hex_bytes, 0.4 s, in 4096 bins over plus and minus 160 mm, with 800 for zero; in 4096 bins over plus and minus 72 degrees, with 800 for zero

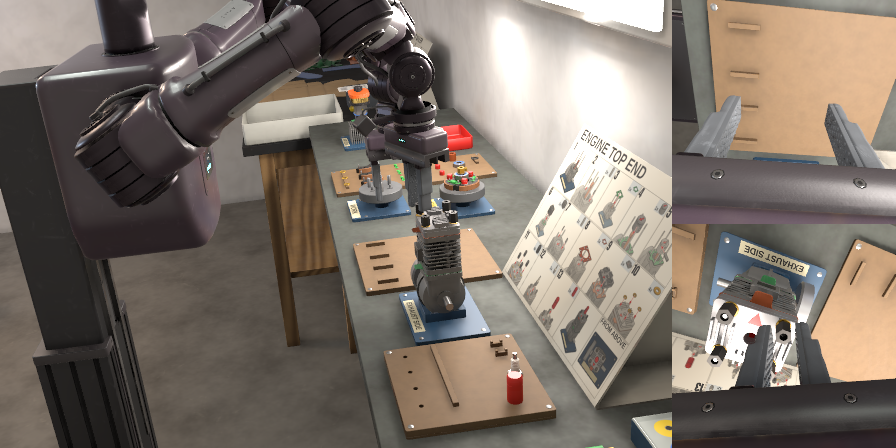R 89 438 1147, 0 100 0, -49 0 87, 18. L 70 501 1372, 0 100 0, 100 0 9, 69. Base. Camera 630, -4 38 93, 99 11 0

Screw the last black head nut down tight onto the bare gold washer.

80E7FF8038028027F9D618008008008008008005ED800800800
